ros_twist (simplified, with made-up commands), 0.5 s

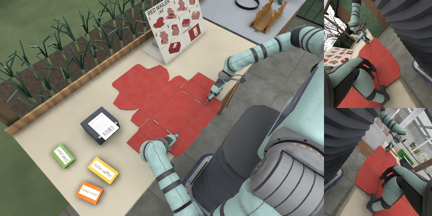R 334 -170 10, 2 10 -99, 12 99 10, 28, tips 14 13 90, 13 70 91, 5 36 62. L 333 170 9, 1 -10 -100, -11 99 -10, 28, tips 14 -13 90, 13 -70 91, 5 -37 62. Base. Camera 166 457 829, 33 -42 -84, -76 -65 3

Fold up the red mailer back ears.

right_twist: {linear: {x: 0.194, y: 0.000, z: 0.014}, angular: {x: 0.00, y: -0.01, z: 0.00}}
right_gripper: {position: 0.031}
right_thumb: {thumb_x: -0.002, thumb_y: -0.007, thumb_z: 0.003}
right_index: {index_x: 0.000, index_y: 0.000, index_z: 0.000}
right_middle: {middle_x: 0.000, middle_y: 0.000, middle_z: 0.000}
left_twist: {linear: {x: 0.193, y: 0.002, z: 0.016}, angular: {x: 0.00, y: -0.01, z: 0.02}}
left_gripper: {position: 0.031}
left_thumb: {thumb_x: -0.003, thumb_y: 0.006, thumb_z: 0.000}
left_index: {index_x: 0.000, index_y: 0.000, index_z: 0.000}
left_middle: {middle_x: 0.000, middle_y: 0.000, middle_z: 0.000}
cmd_vel: {linear: {x: 0.000, y: 0.000}, angular: {z: 0.000}}
